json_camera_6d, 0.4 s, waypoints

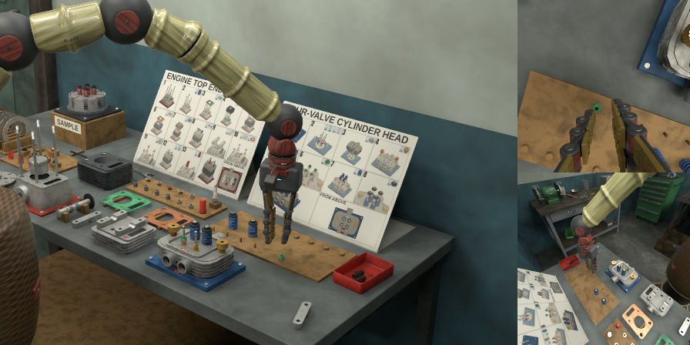R 44 144 1873, -4 92 39, -96 -15 24, 22. Base. Camera 929, 3 -92 -38
{"arm": {"position": [0.044, 0.144, 1.873], "rotation": [-0.276, 0.364, -0.890, -0.960, -0.146, 0.239], "gripper": 0.022}, "base": [0.000, 0.000, 0.000]}

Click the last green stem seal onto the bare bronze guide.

{"arm": {"position": [0.056, 0.169, 1.885], "rotation": [-0.276, 0.369, -0.887, -0.961, -0.134, 0.243], "gripper": 0.022}, "base": [0.000, 0.000, 0.000]}
